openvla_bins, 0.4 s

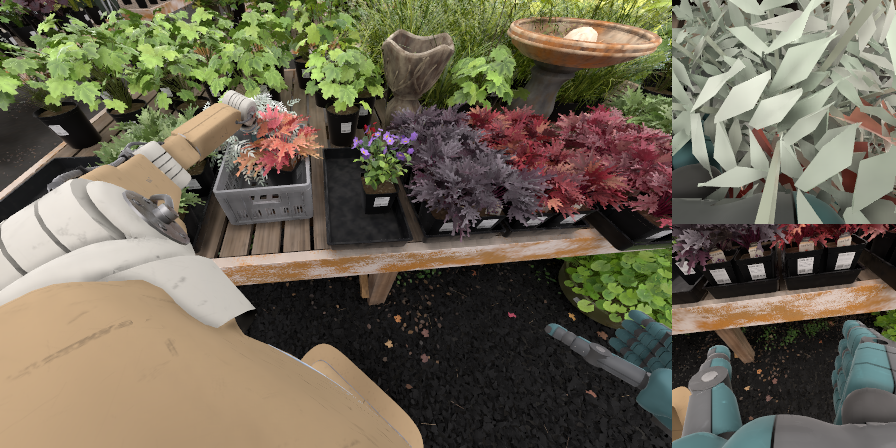R 588 247 503, -7 -37 93, 99 5 10, 156, tips 0 -96 181, 43 93 184, 14 93 184, -14 93 184, -43 93 184. L -310 -300 913, -11 15 98, 98 -17 14, 113, tips 0 71 180, 43 -68 184, 14 -68 184, -14 -68 184, -43 -68 184. Camera 1231, 0 -63 -78

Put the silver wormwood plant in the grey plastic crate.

128 128 128 128 128 128 255 128 128 128 128 128 128 128 128 128 128 128 128 128 128 128 128 128 128 128 128 128 203 128 148 127 128 117 128 128 116 128 128 116 128 128 117 128
